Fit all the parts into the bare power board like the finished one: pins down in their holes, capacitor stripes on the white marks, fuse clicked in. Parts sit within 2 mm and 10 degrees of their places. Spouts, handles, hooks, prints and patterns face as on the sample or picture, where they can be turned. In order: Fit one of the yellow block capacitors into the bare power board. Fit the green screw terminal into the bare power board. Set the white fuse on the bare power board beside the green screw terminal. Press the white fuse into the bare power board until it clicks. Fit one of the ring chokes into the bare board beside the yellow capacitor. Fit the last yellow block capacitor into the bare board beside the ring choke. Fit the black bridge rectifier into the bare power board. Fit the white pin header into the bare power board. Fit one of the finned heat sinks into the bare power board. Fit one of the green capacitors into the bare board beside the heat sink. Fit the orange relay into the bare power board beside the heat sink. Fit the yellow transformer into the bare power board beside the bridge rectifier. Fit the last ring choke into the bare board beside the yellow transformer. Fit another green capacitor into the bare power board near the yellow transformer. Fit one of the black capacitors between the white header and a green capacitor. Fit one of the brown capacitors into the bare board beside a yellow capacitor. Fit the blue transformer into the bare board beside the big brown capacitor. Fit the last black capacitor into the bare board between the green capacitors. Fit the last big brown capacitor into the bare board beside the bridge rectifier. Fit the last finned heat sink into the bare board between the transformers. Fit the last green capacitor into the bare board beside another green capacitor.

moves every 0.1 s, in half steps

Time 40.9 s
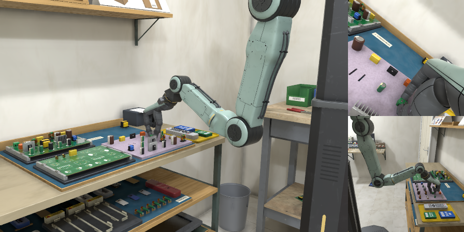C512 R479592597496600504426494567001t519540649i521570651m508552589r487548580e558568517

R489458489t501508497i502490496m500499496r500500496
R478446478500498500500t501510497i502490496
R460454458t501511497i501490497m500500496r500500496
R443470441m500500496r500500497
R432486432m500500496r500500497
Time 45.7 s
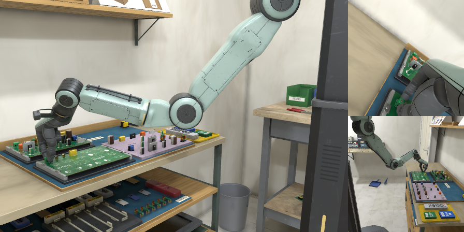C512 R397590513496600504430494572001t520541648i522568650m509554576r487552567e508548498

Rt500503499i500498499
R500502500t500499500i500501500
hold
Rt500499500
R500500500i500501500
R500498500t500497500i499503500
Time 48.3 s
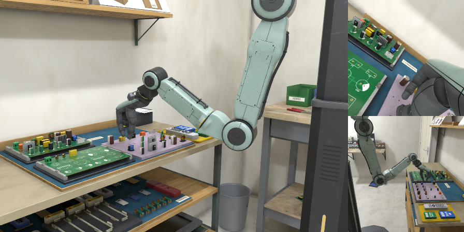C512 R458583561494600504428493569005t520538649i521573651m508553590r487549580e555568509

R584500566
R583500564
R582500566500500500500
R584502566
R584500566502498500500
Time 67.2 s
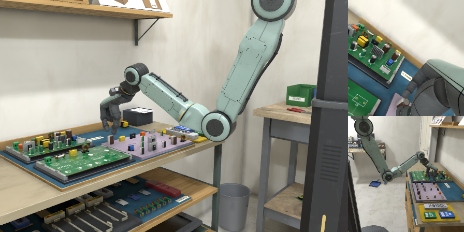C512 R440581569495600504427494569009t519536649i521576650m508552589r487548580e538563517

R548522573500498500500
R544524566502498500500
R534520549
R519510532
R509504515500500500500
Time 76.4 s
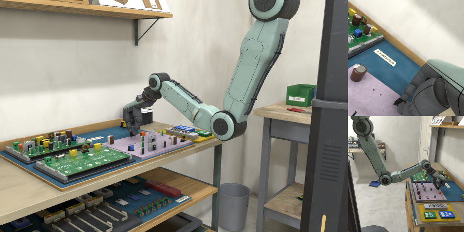C512 R457589597494600506426492567000t519544648i522566650m508553587r487549578e547564524

R485448468m500500496r500500496
R471456443m500500496r500500497
R459474420m500500496r500500497
R452490405m500500496r500500497
R451496401m500500496r500501497
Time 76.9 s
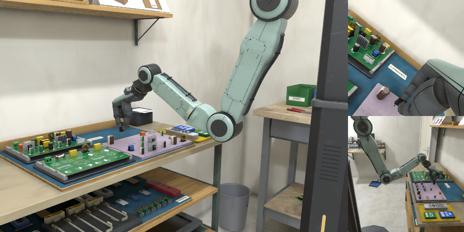C512 R449580580494600506426492567000t519545648i522566650m508553581r487549573e543564519

R453500401498500500500m500500496r500501497
R451500403
R451500403t502510497m500501497r500501497
R451500403
R451500401
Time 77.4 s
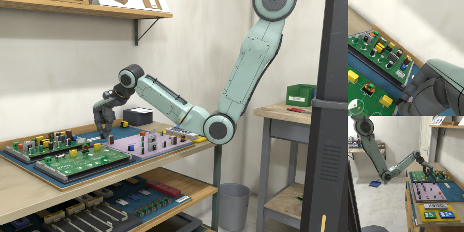C512 R434580550495600506426492567000t519545648i522566650m508554576r487551568e538563511

R451500401r500501499
R453502403
R454504407
R463510424
R473512445
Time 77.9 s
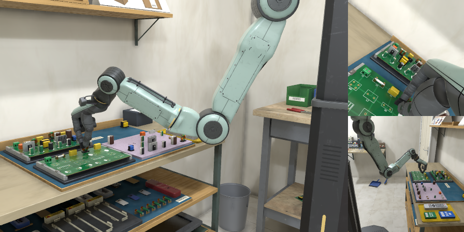C512 R422582526495600506426492567000t519545648i522566650m508554576r487551568e530561504

R485512470
R495506491
R500504500
hold
hold
hold
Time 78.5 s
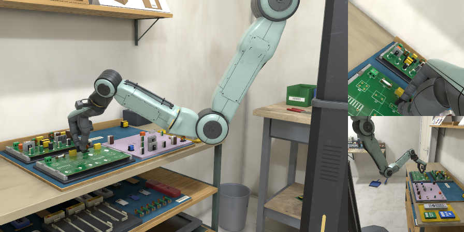C512 R421583524494600505426492567000t519545648i522566650m508554576r487551568e529561502

R500504500500510500500
R500508500500518500500
R500512500500514500500
R500514500
R500516500
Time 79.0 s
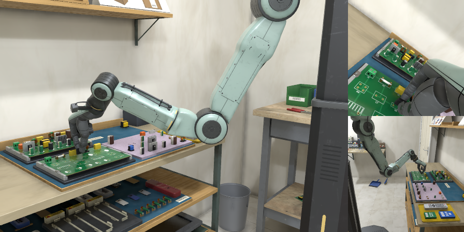C512 R421586524495600505432493573000t519545648i522566650m508554576r487551568e528560502

R500516502
R500514502
R500512500
hold
hold
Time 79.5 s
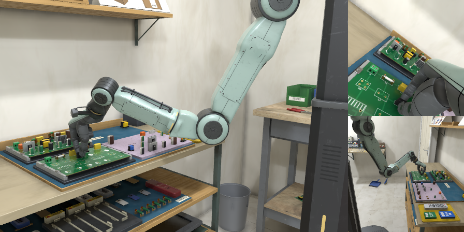C512 R421589524495600506432492573000t519545648i522566650m508554576r487551568e529561502

R500502500t501507498i501493498
Rt500503499i500498499
Rt500499500i500501500
hold
R500500500t500499500i500501500
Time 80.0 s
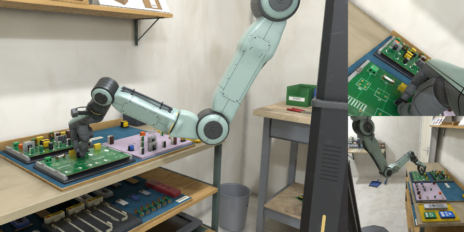C512 R421589524495600506432492573000t519544648i522567650m508554576r487551568e529561502

R500498500t500499500
R500490500t500497500i499503500
R500482502
R502472504i500504500m500500502r500499502
R507464509m500498505r500499506
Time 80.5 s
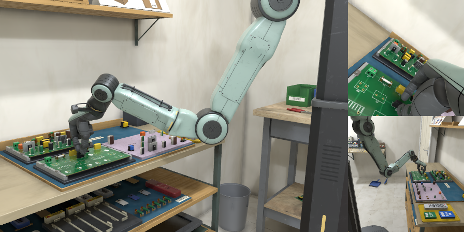C512 R421586524495600506432492573003t519541648i521571650m508554576r487551568e528560502

R518466528i500502500m500496507r500497508
R532476549500498500500t500498500i499502500m500500506r500498508
R544490568t500497500i499503500m500500505r500499506
R551496581500498500500m500500504
R554500585t501498500m500500503
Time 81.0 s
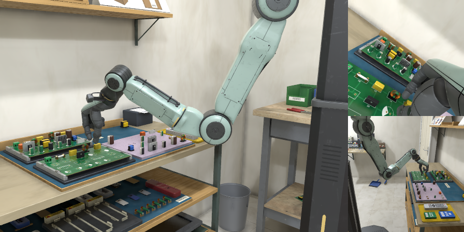C512 R430580539494600505431492572006t519538648i521575650m508551586r487548579e534562507

R554500585500498498500m500500503
R554500585
R554500585500498500500m499501502
R552500585
R555502583502498500500
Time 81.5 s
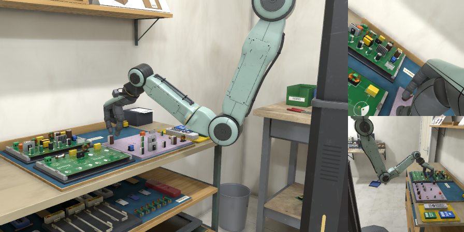C512 R445580562495600505430493571007t520537648i521575650m508552589r487548579e543565513

R555500583
R552500585500498498500
R552500585
R554500585500498500500
R555500583
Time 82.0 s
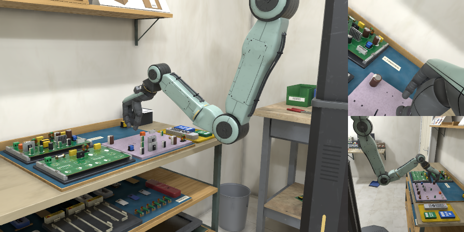C512 R460580586495600504428493569008t520537648i521575650m508552589r487548579e548565519

R555500583502498500500
R552504585
R552510585500498498500
R553514581
R549518575
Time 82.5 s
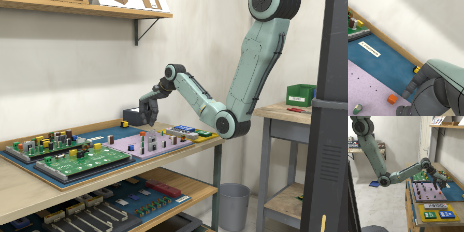C512 R473582606495600504427494568008t520537648i521575650m508552589r487548579e551564528

R535516555502498500500
R523510534
R511504515
R502500504
hold
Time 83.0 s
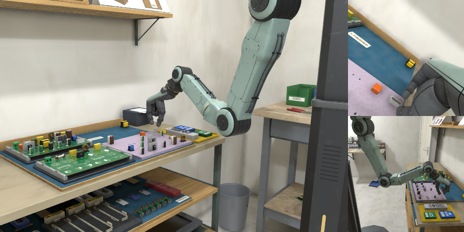C512 R480585617495600505426493567008t520537648i521575650m508552589r487548579e552563532

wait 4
R500500498
hold
hold
hold
R492506501
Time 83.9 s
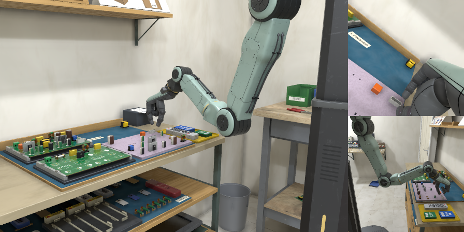C512 R480585617495600505426493567008t520537648i521575650m508552589r487548579e552563531

R486516505
R483528507
R486536505
R492530501
R498520500t500501500i500498500
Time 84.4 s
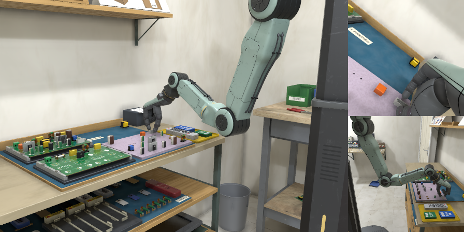C512 R477592618495600505426493567008t520537648i521575650m508552589r487548579e551563531

R502510500t500504500i501495500
R502506500
R500502500t500503500i501495500
Rt499504500i500495500
Rt500504500i500495500
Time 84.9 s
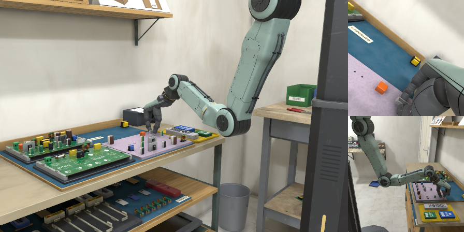C512 R477593618495600505426493567001t520541648i522569650m507553589r487548579e551563531

R500498500t500504500i500498500
R500490500t501502499i501496498
R500478498t501506498i502492497m500500497r500500498
R497464488t501509497i502489496m501500496r500500496
R493456469i501491497m501500496
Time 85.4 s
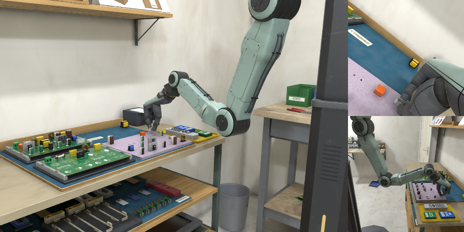C512 R477590618495600505426493567000t520542648i522567650m508553588r487549578e551563531

R485466444t501510497i501491497m500500496r500500497
R477482422m500500496r500500497
R474494407m500500496r500500497
R475498403m500500496r500501497
R475500403m500500496r500501497
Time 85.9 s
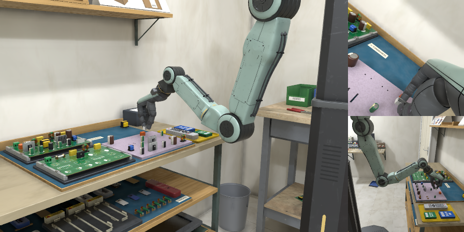C512 R471583596495600505426493567000t519543648i522567650m508553580r487549572e553566521

R477500403
R477502403m500501497r500501497
R475502403
R473500405
R475500405r499501499
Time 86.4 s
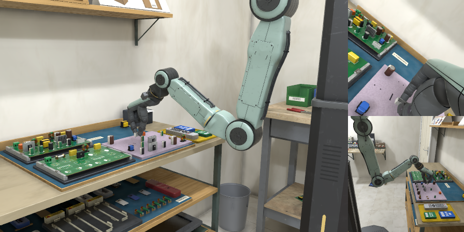C512 R464583570495600506426493567000t519543648i522567650m508554576r487550568e557568510

R475502403
R475500403
R475500403
R475502405
R476506407
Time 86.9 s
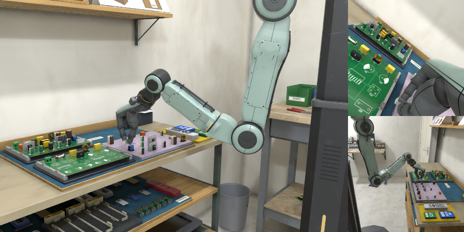C512 R458584545495600506426493567000t519543648i522567650m508554576r486551568e559569505

R478506414
R484506436
R488504461
R494504481
hold
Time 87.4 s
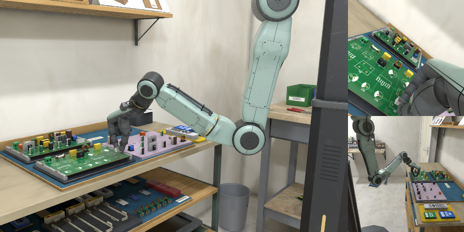C512 R453585528495600505426493567000t519543648i522567650m508554576r486551568e558569503

R502500502498500500500
hold
R500500500
R498506500500510500500
R498514500500518500500
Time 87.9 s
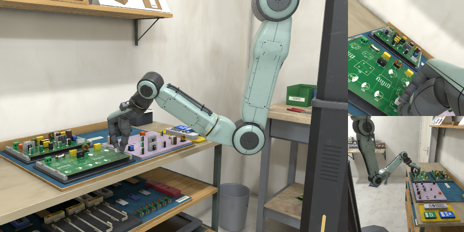C512 R453586528495600505428493569000t519543648i522567650m508554576r486551568e558569502

R500516500500514500500
R500516500
R500514500
R500512500
hold
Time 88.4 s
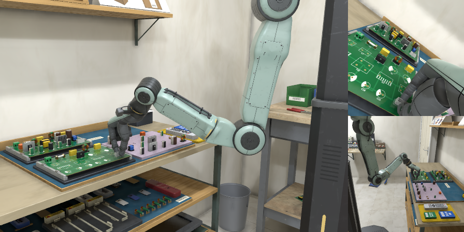C512 R453590528496600505433493574000t519543648i522567650m508554576r486551568e558569502

hold
hold
R500502500t501505499i500495499
Rt501500500i500499500
Rt500499500i500501500
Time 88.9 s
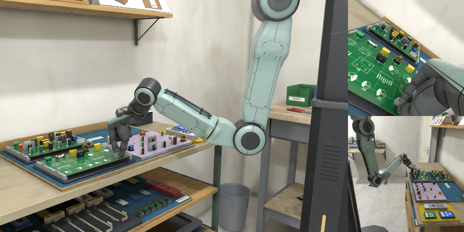C512 R453590528495600505433493574000t519543648i522568651m508554576r486551568e558569502

hold
Rt500498500i500500499
R500498500i500501499
R500492500t500495500i500503499
R502486502
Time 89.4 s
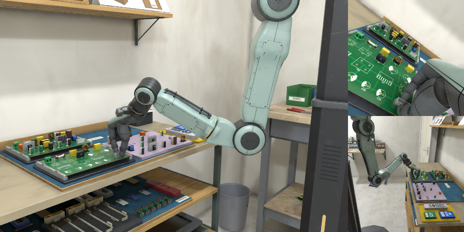C512 R453589528496600505433493574003t519540648i522570649m508554576r486551568e558569502

R513474509t500498500i499504500m500499503r500499503
R526466520500498500500t500498501i499505501m500497505r501498507
R547472538500496500500t501496501i499506501m500499509r501497508
R567484556500494498500m500501506r500499507
R578492565498494498500t500498500m500500504r500500505
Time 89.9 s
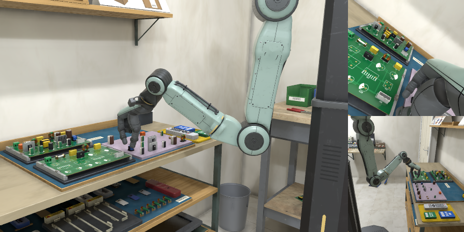C512 R463583536496600505430494572011t520535649i521578650m508552585r487548576e564569503

R580498568498494500500m500500503r500500503
R576500565500494500500
R573500559502494498500m500500503r500500501
R554500543502496498500m500500503
R534502527500498498500
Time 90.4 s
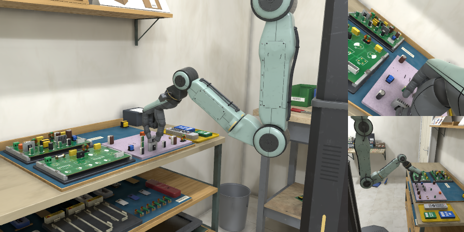C512 R483582552496600503426494568012t519534649i521578650m508552589r486549580e577569499

R515502513
R504500504
hold
hold
R487508507
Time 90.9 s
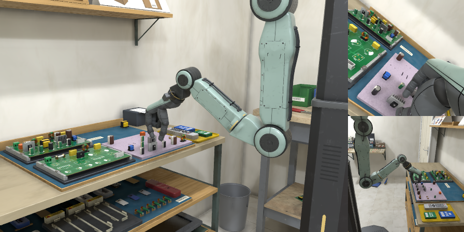C512 R485582554496600503426495567012t519534649i521578650m508552590r486549580e577569498

R477516512
R481528508
R492534503
R500530500
R502520500t500502500i500497500
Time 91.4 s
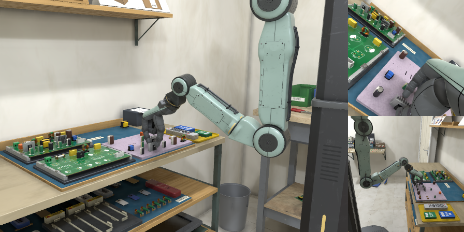C512 R481590555497600503426495567012t519534649i521578650m508552590r486549580e577569499

R502510500t500505500i500494500
R500506500t500505500
Rt500505500i501494500
R500498500t500505500i501494500
Rt500502499i500497499
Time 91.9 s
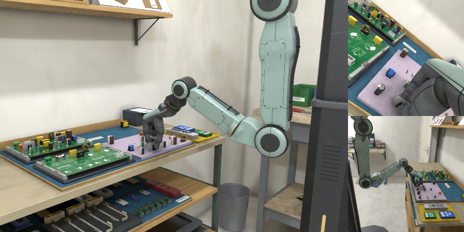C512 R481591556497600503426495567004t519539649i521572651m508552590r486549580e578569498

R500496500t501505498i501494498m500500498r500500499
R500488500t501509497i501491497m500499496r500500496
R498476498t501511497i501490497
R489460489t501511497i502490497m500500496r500500496
R474448480500498500500m500500496r500500497
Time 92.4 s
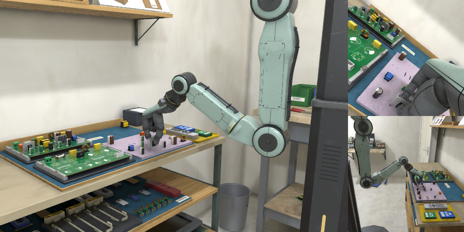C512 R481587555496600504426495567002t519540648i521571650m508551586r487549576e575570500

R451454463m500500496r500500497
R433470446m500500496r500501497
R421484437
R420494434m500500496r500501497
R420500434
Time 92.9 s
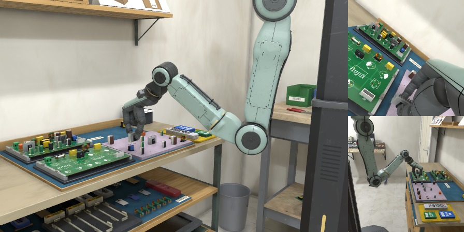C512 R465578542497600504426495567002t519540648i522571650m508552580r486550571e560569504

R420500432m500501497r500501497
R420500432
R418500434
R418500434t502511497m500502499r500501499
R420500434
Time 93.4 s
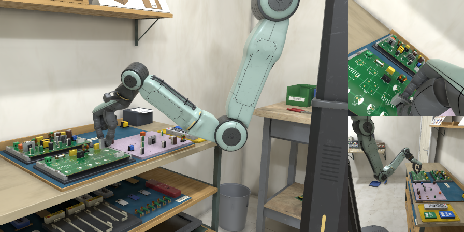C512 R440579522497600504426495567003t519540648i522571650m509553576r486551568e542565502

R420504434
R420508434
R421514437
R429518441
R448514457
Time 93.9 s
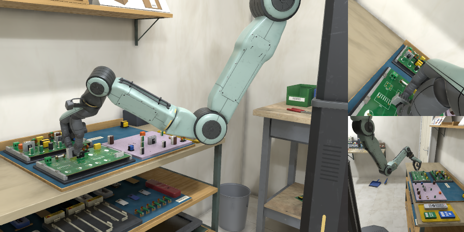C512 R418582504497600504426495567003t519540648i522571650m509554576r486552567e525558495

R468510475
R485504489
hold
hold
hold
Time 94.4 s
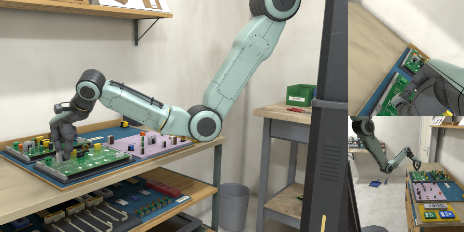C512 R414583500497600504426495567003t519540648i522571650m509554576r486552567e521556494

hold
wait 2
R500500502
Rt503510497
R500500500500502500500
hold
